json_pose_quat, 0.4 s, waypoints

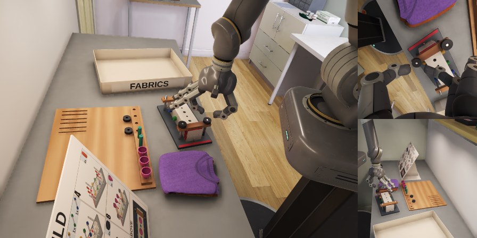R 355 -88 107, 0 0 -100, 100 -4 0, 29, tips 0 -27 158, 30 122 160, 0 25 161, -30 124 157. Camera 367 574 588, 10 -77 -62, -96 -23 14
{"arm": {"position": [0.355, -0.088, 0.107], "rotation": [0.001, -0.722, -0.692, 0.000], "gripper": 0.029, "thumb": [0.000, -0.027, 0.158], "index": [0.030, 0.122, 0.160], "middle": [0.000, 0.025, 0.161], "ring": [-0.030, 0.124, 0.157]}}

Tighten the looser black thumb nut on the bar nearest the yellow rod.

{"arm": {"position": [0.352, -0.088, 0.103], "rotation": [0.001, -0.723, -0.691, 0.000], "thumb": [0.000, -0.028, 0.158], "index": [0.030, 0.125, 0.157], "middle": [0.000, 0.025, 0.160], "ring": [-0.030, 0.124, 0.158]}}
